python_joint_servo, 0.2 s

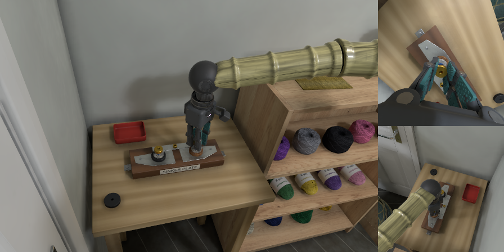R joints 119 37 62 104 -70 -76 -144, 731 -131 911, 0 -1 -100, -38 92 -1, 21. Torso joints 501. Base. Camera 242 250 1512, 62 -43 -66, -52 -85 7
arm.servo_j([2.083, 0.652, 1.080, 1.817, -1.216, -1.333, -2.511])
arm.gripper.move(0.021)
torso.move(0.501)
base.move(0.000, 0.000, 0.000)

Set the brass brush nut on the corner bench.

arm.servo_j([2.110, 0.661, 1.075, 1.842, -1.199, -1.338, -2.344])
arm.gripper.move(0.012)
